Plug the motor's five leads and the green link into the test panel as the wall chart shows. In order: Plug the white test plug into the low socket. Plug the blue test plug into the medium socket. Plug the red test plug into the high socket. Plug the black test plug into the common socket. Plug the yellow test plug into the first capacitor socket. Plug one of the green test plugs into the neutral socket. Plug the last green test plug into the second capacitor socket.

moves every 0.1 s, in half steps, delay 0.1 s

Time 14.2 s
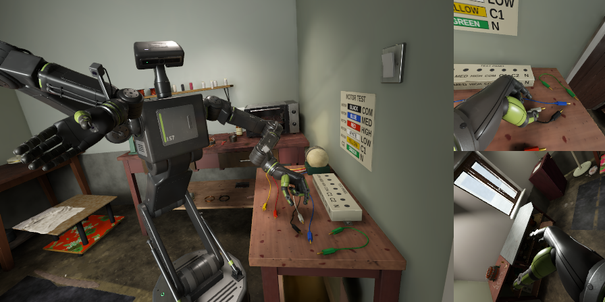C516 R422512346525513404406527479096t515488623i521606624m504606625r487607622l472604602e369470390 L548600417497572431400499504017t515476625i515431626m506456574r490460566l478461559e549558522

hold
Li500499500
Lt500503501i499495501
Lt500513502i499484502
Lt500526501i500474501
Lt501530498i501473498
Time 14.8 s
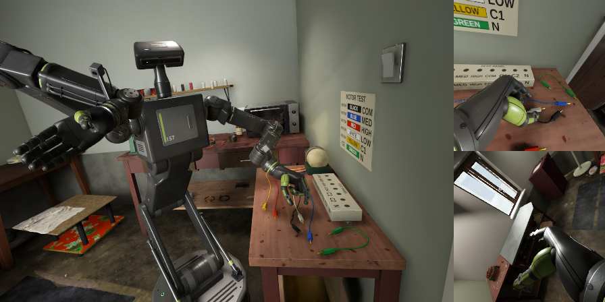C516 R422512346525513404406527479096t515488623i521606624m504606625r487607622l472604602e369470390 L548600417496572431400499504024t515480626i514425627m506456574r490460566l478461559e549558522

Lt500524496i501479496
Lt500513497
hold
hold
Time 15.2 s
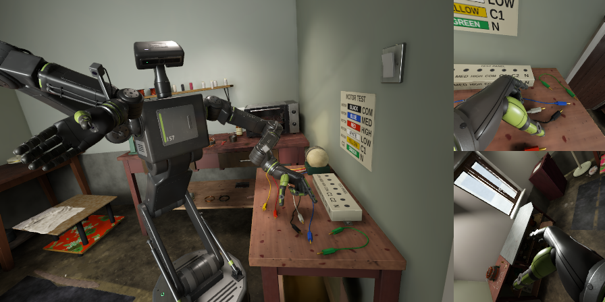C516 R422512346525513404406527479096t515488623i521606624m504606625r487607622l472604602e369470390 L548600417496572431400499504069t515511623i515396624m506456574r490460566l478461559e549558522

L500488500t500496501i500505501
L500476500503500499500t500488502i500511502
L500460500511500498500t500485501i500513501e513476484
L498460499519502496500t500487498i500513495
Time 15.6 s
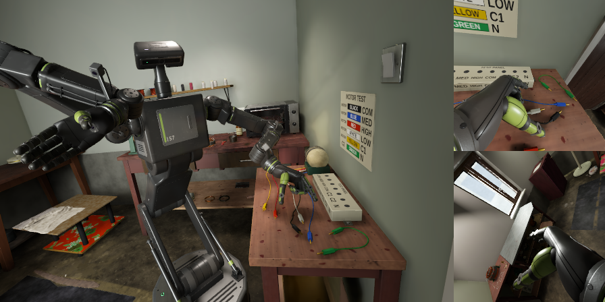C516 R422512346525513404406527479096t515488623i521606624m504606625r487607622l472604602e369470390 L548598416497572431400499504064t515508624i515400625m506456574r490460566l478461559e549558522

L496494495527502496500t500491493i500511490
L497538493529502496500t500490486i500512483
L499554497522502496500t501490485i501510487
L500550500513500499500t501488488i501510492
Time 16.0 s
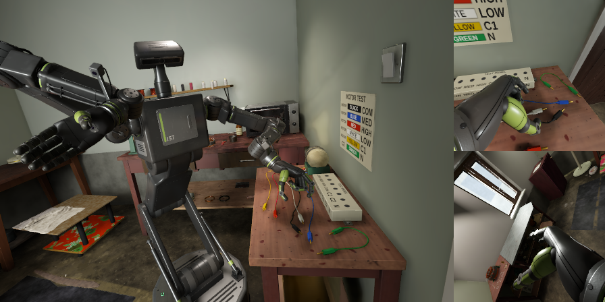C516 R422512346525513404406527479096t515488623i521606624m504606625r487607622l472604602e369470390 L548598416498584445400501505039t515491618i515418615m506456574r490460566l478461559e550555515

L499536502t501487494i501510498
L499520502i501505500e498504496
L501508503t501492499i501505500
Lt501500500i500501500
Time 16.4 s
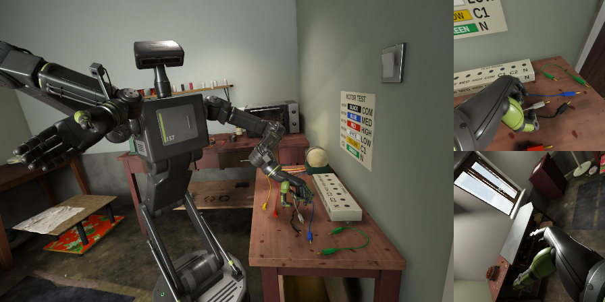C516 R422512346525513404406527479096t515488623i521606624m504606625r487607622l472604602e369470390 L548606416498587450400501505018t517476607i517430608m506456574r490460566l478461559e549558512

L499498502t500503500i501503499m500500499r500500499l501500499
Lt500501500i500503500m499500500r500500501l501500500
Lt500497500
Lm500500501r500500501l500500501
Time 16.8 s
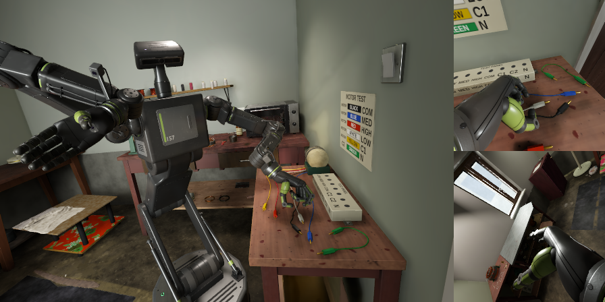C516 R422512346525513404406527479096t515488623i521606624m504606625r487607622l472604602e369470390 L548607416498587450400501505017t517476606i518433607m506456574r490460565l479461559e549558512

Lt500498499i500502499m501500500r500500499
Lt500498500i500501500r500500499
Lt500499499i500502499l500500499
Lt500501500i500500501l501500500
Lt500500501i500499500m499500500
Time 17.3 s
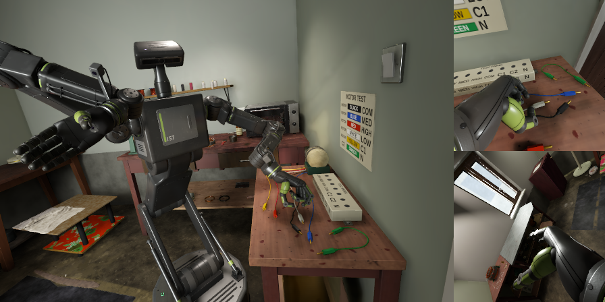C516 R422512346525513404406527479096t515488623i521606624m504606625r487607622l472604602e369470390 L548607416498587450400501505011t517472606i518435608m507456574r490460566l479461559e549558512

Lt500500501r500500501
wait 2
L501504496
L502510487
L501520481501502498500
L500524478
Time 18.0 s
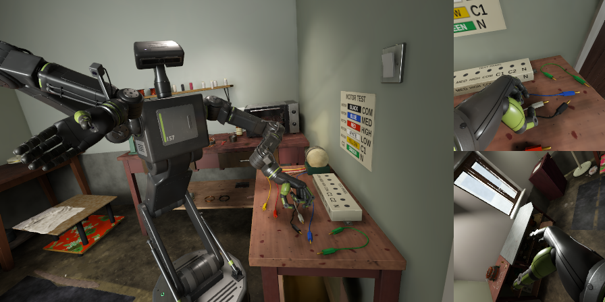C516 R422512346525513404406527479096t515488623i521606624m504606625r487607622l472604602e369470390 L548608414498587450400501505012t517472607i518434607m506456574r490460566l479461560e549558511

L501526484500502500500
L500522493498502499500
L500516500498502499500
L499510502
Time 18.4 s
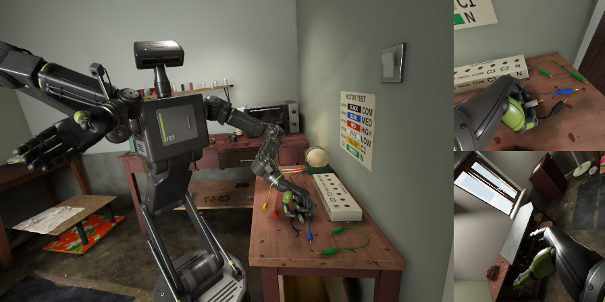C516 R422512346525513404406527479096t515488623i521606624m504606625r487607622l472604602e369470390 L548614411498587450400502507012t517472607i518434607m506456574r490460566l479461560e547561508

hold
hold
hold
Lt500495500i500505500
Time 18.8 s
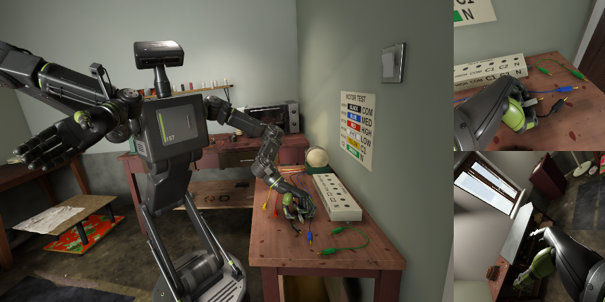C516 R422512346525513404406527479096t515488623i521606624m504606625r487607622l472604602e369470390 L548615411498587450400502508011t517472606i518434607m506456574r490460566l479461560e546562508

hold
hold
Li501505500
L501500503i501505500
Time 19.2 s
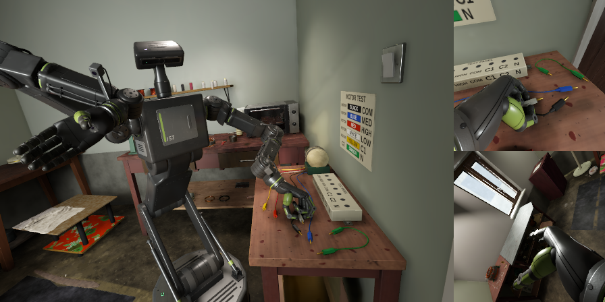C516 R422512346525513404406527479096t515488623i521606624m504606625r487607622l472604602e369470390 L548615411498587450400502508005t518468606i518438608m506457574r490460566l479461560e546562508

Lt500502500i501505500
Lt500503500
L501500503499500502500t500498499i500502499r500500499l500500499
Lt499495499i500504498m500500497r500500497l500500498
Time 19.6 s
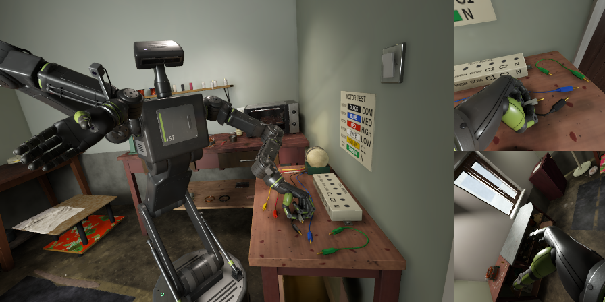C516 R422512346525513404406527479096t515488623i521606624m504606625r487607622l472604602e369470390 L548615411498587450400502508004t518469606i519443608m506457574r490460566l479461560e546562508

L499500502500500500500l501500497
Lm500500497r500500497
Lm500500497r500500497l501500497
L501498503m500500497r500500497
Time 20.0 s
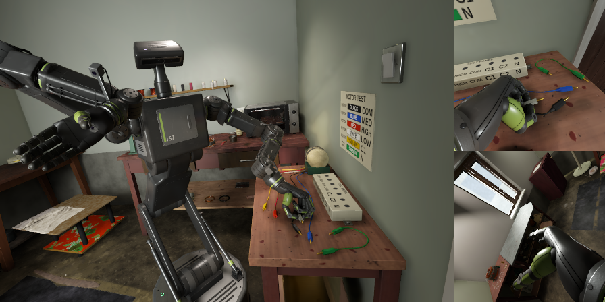C516 R422512346525513404406527479096t515488623i521606624m504606625r487607622l472604602e369470390 L548615411497586450400502508002t518466606i518443608m506456571r490460563l479461557e546562508

L501488503t500496498i501504498m500500497r500500497l500500498
L504474505m500500497r500499498l500499498e511484502
L512454515505504496500r500499498e519470511
L522440529513508492500t500498499i500503499m500499498e524458518
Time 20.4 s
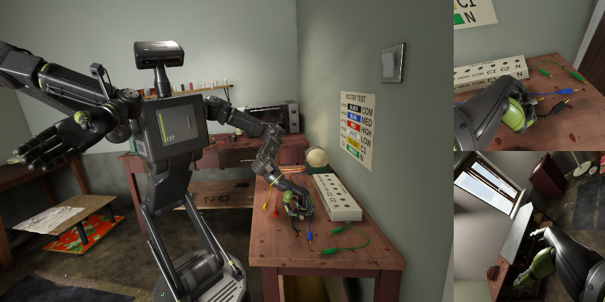C516 R422512346525513404406527479096t515488623i521606624m504606625r487607622l472604602e369470390 L549612411498587450400502508001t518466606i519443608m506456567r490460560l479461554e547560509

L533438544524516485500m500499500r500499500l500499500
L543446555533522479500m500500501
L547456563538524475500l500500501
L549462564539526473500
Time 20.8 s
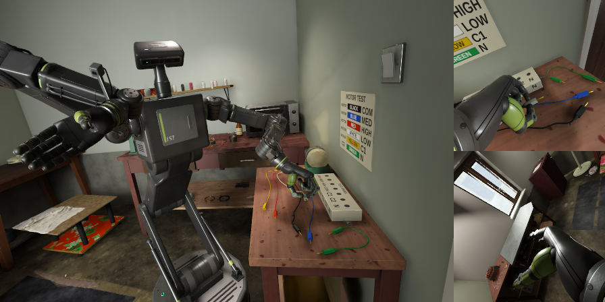C516 R422512346525513404406527479096t515488623i521606624m504606625r487607622l472604602e369470390 L557600422504595468403512522001t518466606i518444608m506456566r490459560l479459554e553550514

L549470564539526473500
L549476564538524475500e511454538
L549478564540524476500
L548480561541524474500
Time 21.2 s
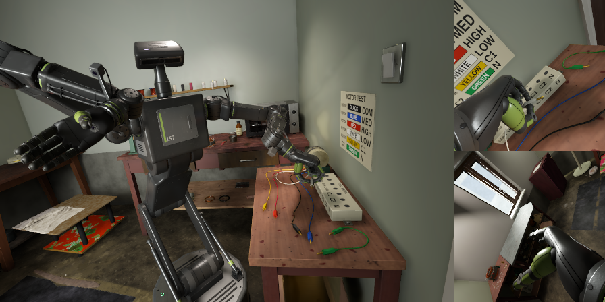C516 R422512346525513404406527479096t515488623i521606624m504606625r487607622l472604602e369470390 L569594437520598494413520544001t518466606i518444608m506456567r490459560l479460554e556540523

L548484561539524473500
L547486560539526473500
L547488560539526473500
L545492559538524475500
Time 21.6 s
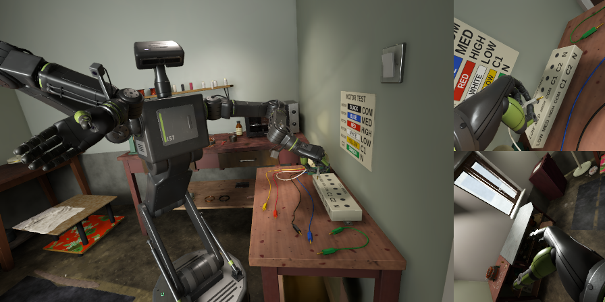C516 R422512346525513404406527479096t515488623i521606624m504606625r487607622l472604602e369470390 L580591450540590517427519566001t518466606i518444608m506456567r490459560l479460554e556534531

L544494556541524474500
L544496553539524473500
L540500548535524476500
L536506543533522479500
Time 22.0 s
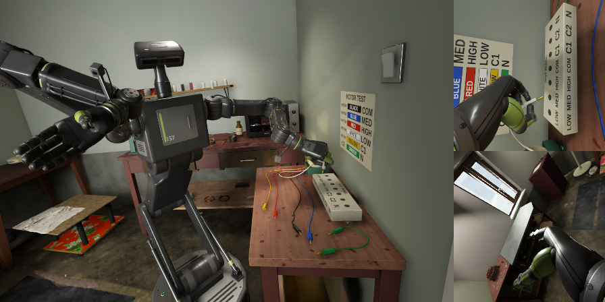C516 R422512346525513404406527479096t515488623i521606624m504606625r487607622l472604602e369470390 L591590463560573532444510582001t518466606i518444608m506456567r490459560l479460554e554532539

L528510533527516482500
L521512523519512486500
L513512513510506492500
L507514507504502498500e502494497
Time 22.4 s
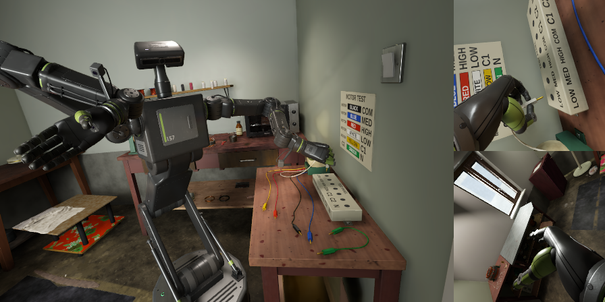C516 R423512347525513404406527479096t515488623i521606624m504606625r487607622l472604602e369470390 L597592469572559536455501589001t518466606i518444608m506456567r490459560l479460554e553531543

L503508502e501498498
Le500500500
hold
L497496501
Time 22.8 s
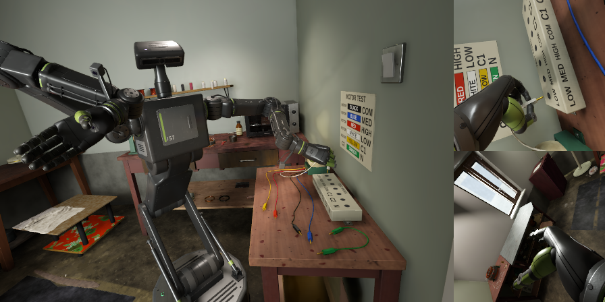C516 R423512346525513404406527479096t515488623i521606624m504606625r487607622l472604602e369470390 L598594470572559536455500590001t518466606i518444608m506456567r490459560l479460554e553531543

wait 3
L496498499
hold
L497496501
hold
hold
L499502502
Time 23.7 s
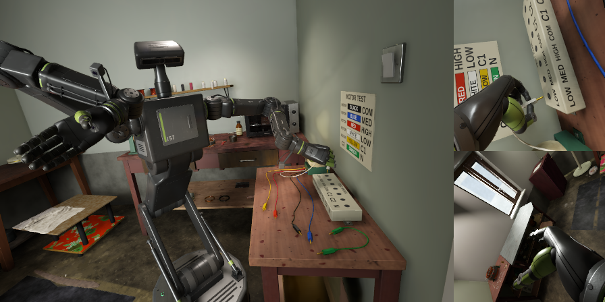C516 R423512346525513404406527479096t515488623i521606624m504606625r487607622l472604602e369470390 L598593470572559536455500589001t518466606i518444608m506456567r490459560l479460554e553531543

L498508503
L496510502
L498510503
L498508503
